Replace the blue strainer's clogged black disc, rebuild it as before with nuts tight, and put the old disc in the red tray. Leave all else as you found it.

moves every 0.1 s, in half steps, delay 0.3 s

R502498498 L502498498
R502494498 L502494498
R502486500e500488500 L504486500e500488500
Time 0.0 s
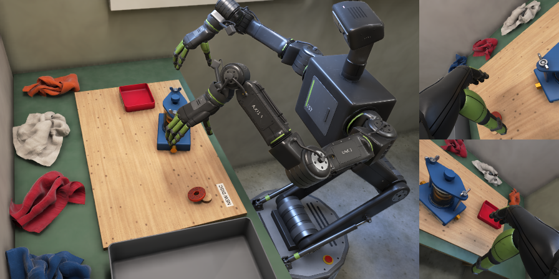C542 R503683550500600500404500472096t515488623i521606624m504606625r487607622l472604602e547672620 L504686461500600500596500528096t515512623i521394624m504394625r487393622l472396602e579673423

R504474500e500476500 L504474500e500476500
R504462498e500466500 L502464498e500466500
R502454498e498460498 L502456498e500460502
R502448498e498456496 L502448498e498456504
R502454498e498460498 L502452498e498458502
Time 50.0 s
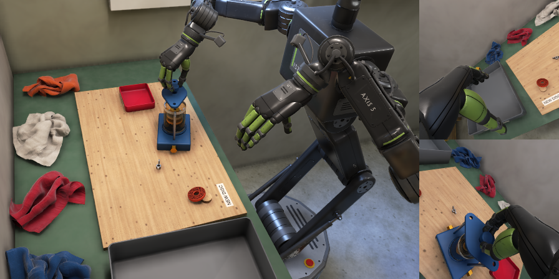C542 R487674504498600498422498438019t515529624i524562626m506564625r491541558l478541552e510647594 L543639413500600500594500534096t515512623i521394624m504394625r487393622l472396602e617634384

R431538479r500501499
R440562483e496522475
R448582485
R452594487
R455596488
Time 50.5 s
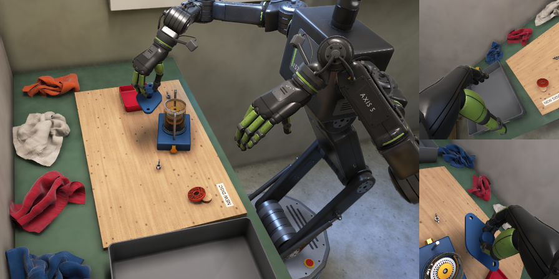C542 R467680498499600498422498438019t515530624i524563626m506564625r490542556l478541551e507651585 L543639413500600500594500534096t515512623i521394624m504394625r487393622l472396602e618634384

R460590487
R465584490
R479568494
R492550499
R500534500
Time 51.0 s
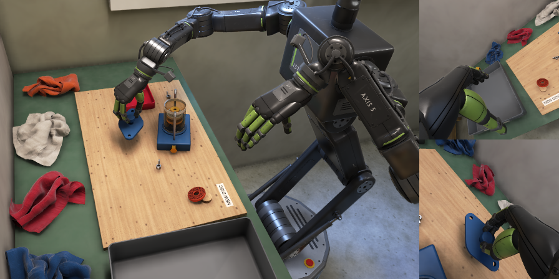C542 R453705494499600499422498438019t515530624i524563626m506564625r490542556l478541551e508662577 L543639413500600500594500534096t515512623i521394624m504394625r487393622l472396602e618634384

R501522503
R501508503
hold
hold
hold
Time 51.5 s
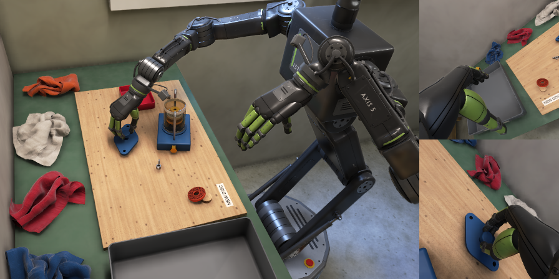C542 R451717493498600499422498438019t515530624i524563626m506564625r490542556l478541551e509666576 L543639413500600500594500534096t515512623i521394624m504394625r487393622l472396602e618634384

R501498503
R501500503t501515495i499492497m500493497
Rt500505499i500497499m500498499e497494497
Rt500499500i500501500m500501500
Rt500497500i500504500m500503500
Rt500495500i499505500m500505500
Rt500492500i500510500m500509500r500500503l500499502
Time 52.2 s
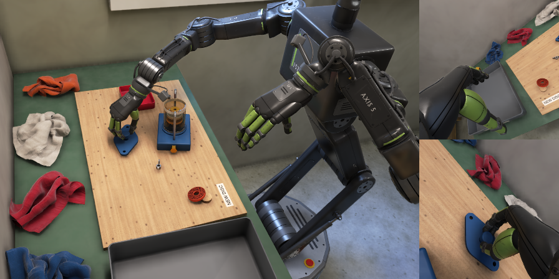C542 R451717493498600498422498438020t515529624i524563625m506564625r490542556l478541551e509665575 L543639413500600501594500534096t515512623i521394624m504394625r487393622l472396602e618634384

Rt500495500i500507500m500506500r500499504l501498505
Ri500504500m500502500r500498507l500499504
hold
Rr500500503l500500502
Rr500500502
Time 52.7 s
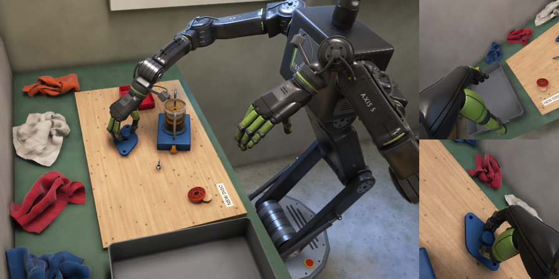C542 R451717493498600499422498438037t515521624i524573625m506573625r490541560l479540555e509665576 L543639413500600501594500534096t515512623i521394624m504394625r487393622l472396602e618634384

Rm501500500r500500502
Rr500500502l500500502
R501496503t500494500i500506500m500506500
R501486503t500482500i500518500m500518500r500500501
R501474503t500478500i500521500m500522500l501500501
R503462503t500484500
R509452505
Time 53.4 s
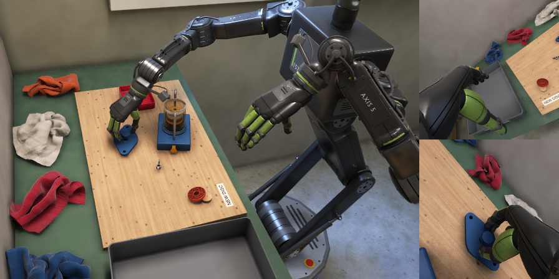C542 R451717493498600499422498438043t515518624i523576626m506575625r490540566l478540559e509665576 L543639413500600501594500534096t515512623i521394624m504394625r487393622l472396602e618634384

R519436507
R530426511
R538416514
R541410515e496460524
R547418517e497460525
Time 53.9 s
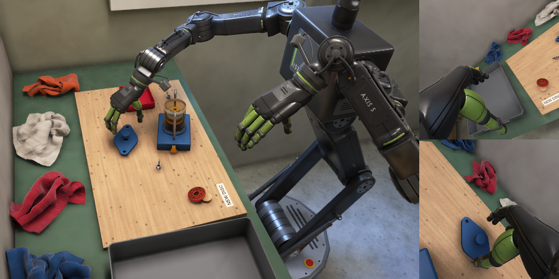C542 R454704494498600498422497438081t515498625i523595626m507595625r490540566l479540559e508659579 L543639413500600501594500534096t515512623i521394624m504394625r487393622l472396602e618634384

R554432520
R568456523
R581478528500502500500
R589492530
R587500530501500498500
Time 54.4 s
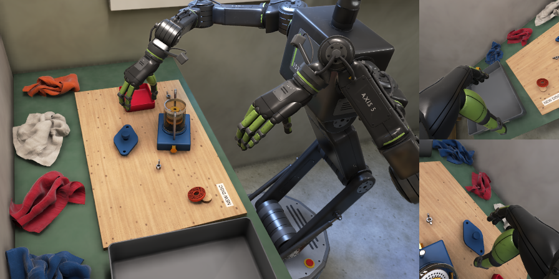C542 R465685497498600498422497438082t515498625i523595626m507595625r490540566l479540559e508652586 L543639413500600501594500534096t515512623i521394624m504394625r487393622l472396602e618634384

R572512524
R550522516
R526526510
R509524505e504504508
R504514501
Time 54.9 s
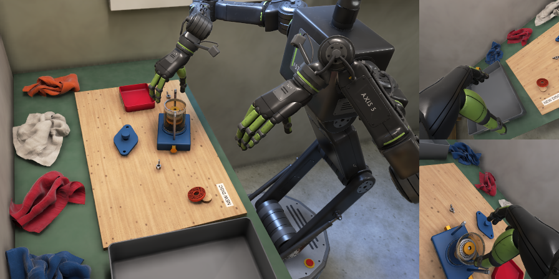C542 R487683504497600498421497439082t515498625i523595626m507595625r490540566l479540559e511652595 L543639413500600501594500534096t515512623i521394624m504394625r487393622l472396602e618634384

hold
hold
hold
R501506503
R499516504500498500500
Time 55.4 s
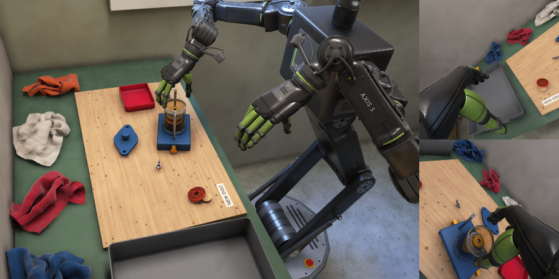C542 R490688505498600498421498438082t515498625i523595626m507595625r490540566l479540559e512654597 L543639413500600500594500534096t515512623i521394624m504394625r487393622l472396602e617634384

R499528504
R501532503
R501526503
R501516503
hold
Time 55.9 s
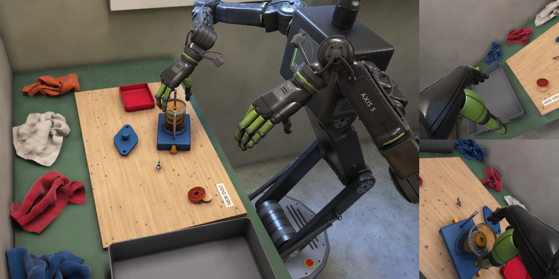C542 R490694505498600499422498438082t515498625i523595626m507595625r490540566l479540559e513656598 L543639413500600500594500534096t515512623i521394624m504394625r487393622l472396602e617634384

R502500501
hold
hold
Rt500504500i500496500m500495500
hold
Rt500504500i500496500m500495500
